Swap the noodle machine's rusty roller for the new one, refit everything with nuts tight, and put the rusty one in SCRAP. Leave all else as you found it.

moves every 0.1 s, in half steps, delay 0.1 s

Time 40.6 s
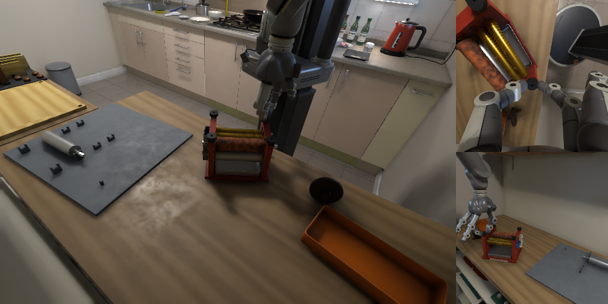C540 R534578391499600500556501583019t500479675i530612667m500521677r470627655e548442463

Rt500496500m500503500
Rt500494500i500507495m500505500r500500501
Ri500510492r500498502
Ri500510492r500497503
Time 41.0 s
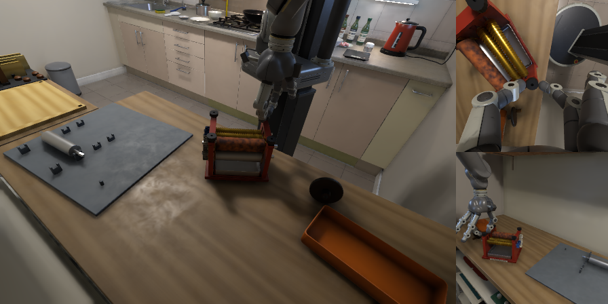C540 R534577391500600500556500583027t500474675i530612668m500524678r470628654e548442464

Rt500498500i500509492
R500500500500502500500t500498501i500505496
R500500500500514500500i500505496
R500500500500532500500i500505496
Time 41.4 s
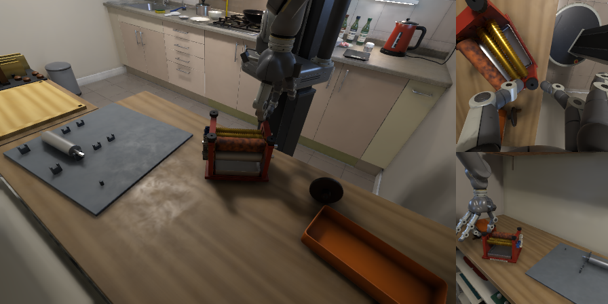C540 R534577391500600500556500583033t500471675i530620661m500527678r470625656e548442463

R500500500500556500500
R500498500500576500500
R500498500500588500500
R500500500500594500500e510500498
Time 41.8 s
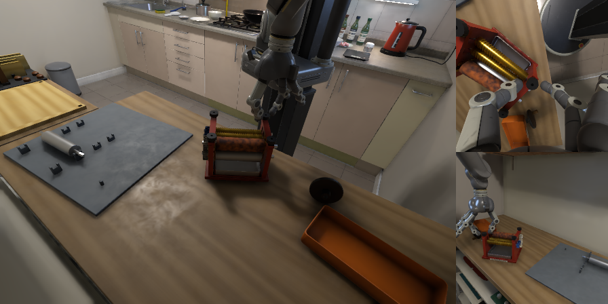C540 R534577391499600500585500553034t500469676i530624657m500527678r470625656e549442463

R499500502498596499500
R500500500498598499500
R499500502500598500500
R500500500501598498500
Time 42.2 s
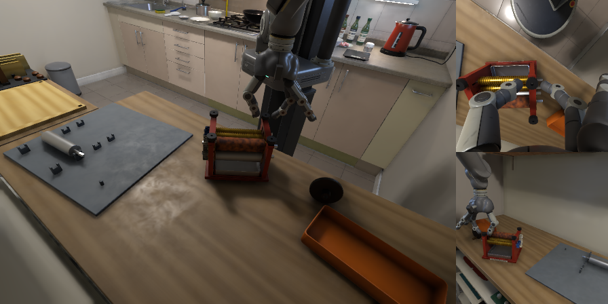C540 R534577391500600499598500481035t500469676i530625657m500527678r470625656e550442463

R500500500500598500500
R500500500500598500500
R500500500500598500500
R500500500500598500500e510500498
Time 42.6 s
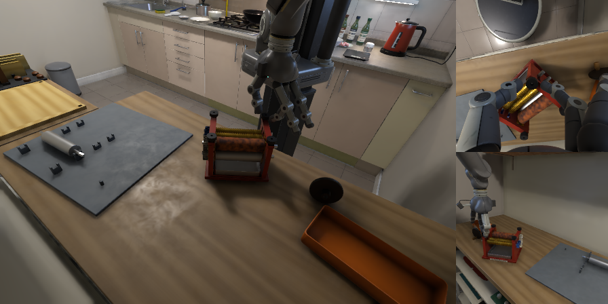C540 R534577391500600500558500418035t500469676i530625657m500527678r470625656e551442463

R499500502500598500500
R501500503498598499500
R500500500498598499500
R500498500500598500500
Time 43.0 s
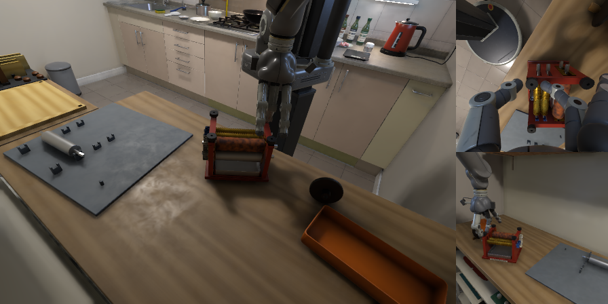C540 R534577391500600500485500401035t500469676i530625657m500527678r470625656e552442463

R500498500500598500500
R500500500500598500500
R502500501500596500500e512500497
R500500500500598500500
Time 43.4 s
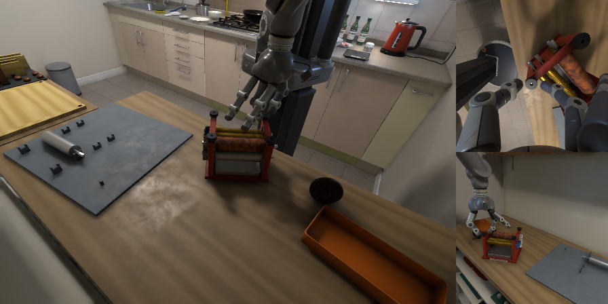C540 R534577391500600500421500439035t500469676i530625657m500527678r470625656e553442462

R500500500500598500500
R500500500500598500500
R500500500500598500500
R500500500500598500500
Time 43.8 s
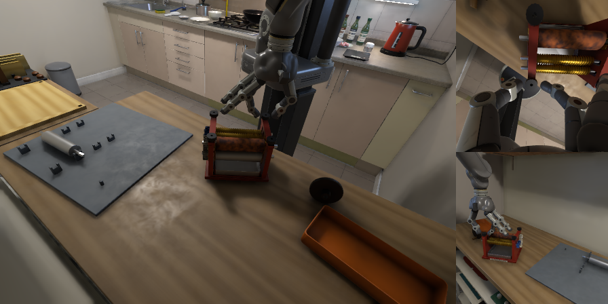C540 R534577391500600500401500511035t500469676i530625657m500527678r470625656e555442462

R500500500500598500500
R499500502500598500500e513502500
R500500500499598502500
R502500501499596502500
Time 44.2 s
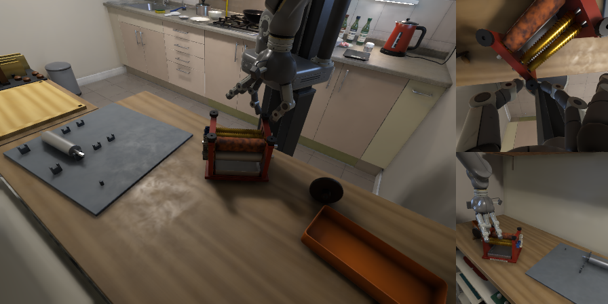C540 R533577391500600500436500577035t500469676i530625657m500527678r470625656e557443461

R500500500500596500500
R500500500500598500500
R500500500500592500500e520502494
R499500502500580500500
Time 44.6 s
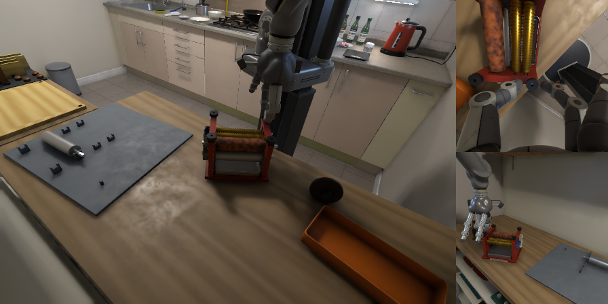C540 R534577391500600500507500600035t500469676i530625657m500527678r470625656e560443461

R500502500500562500500
R500502500500542500500e525506494
R500500500500520500500
hold
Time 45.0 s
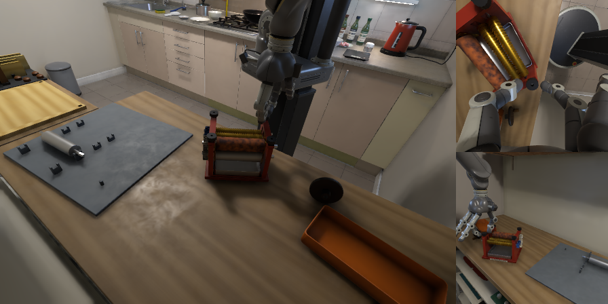C540 R533578391500600500554500584035t500469676i530625657m500527678r470625656e565444459

hold
R497500501
hold
hold
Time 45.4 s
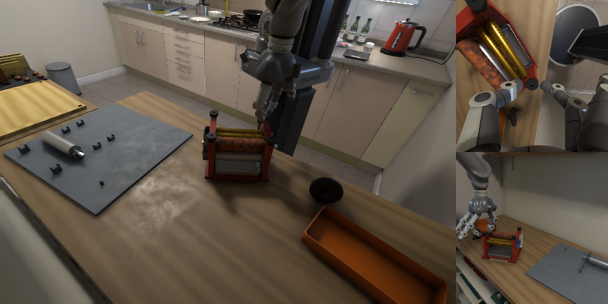C540 R534578391500600500555500583035t500469676i530625657m500527678r470625656e566444459

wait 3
Rt500506500m500496501
hold
Rt500506500m500496500
Rt500506500m500494500
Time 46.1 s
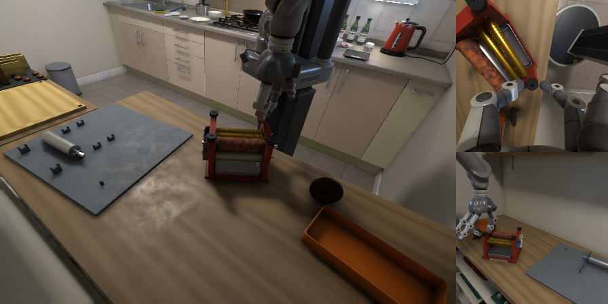C540 R534578391500600500555500583029t500473676i530625657m500525678r470625656e565444459

Rt500506500m500494500
Rt500506500m500495500
Rt500505498i500499501m500492497r500499501
Rt500516493i500496504m500475489r500494505
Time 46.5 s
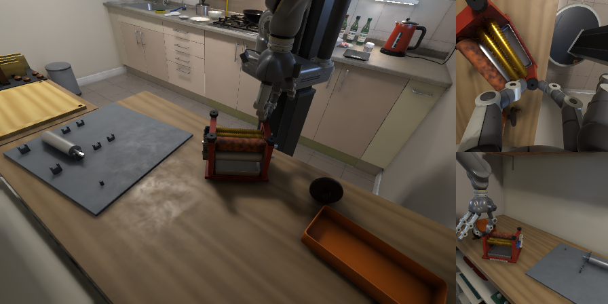C540 R534578391500600500555500583020t500478677i530625657m500521679r470625656e565444459

Rt500525488i500493506m500461479r500493506
Rt500528486i500492507m500458476r500493506
Rt500528486i500490508m500457476r500492506
Ri500493505r500492506
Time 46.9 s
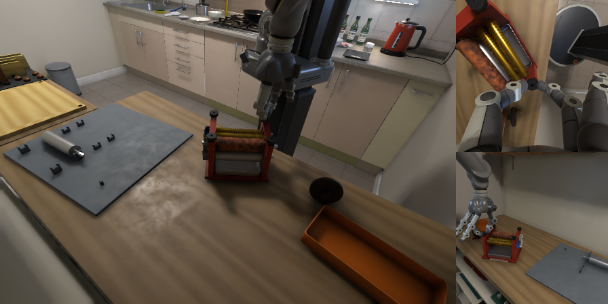C540 R534578391500600500555500583016t500480675i530616664m500520678r470618663e566444459

Ri500494504r500492506
Ri500496503r500492505
Ri500495503r500492505
Ri500511492r500513490
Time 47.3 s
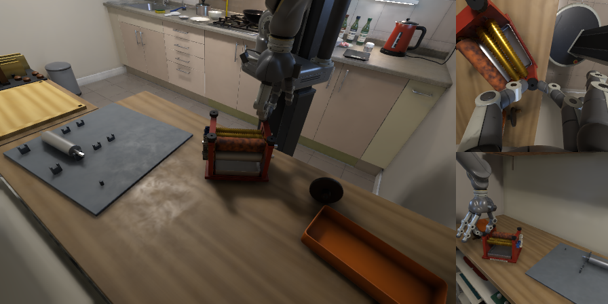C540 R534578391500600500555500583016t500480675i530610669m500520678r470608670e566444459

Ri500510493
Ri500511491r500515489
Ri500508493r500509492
Ri500506495
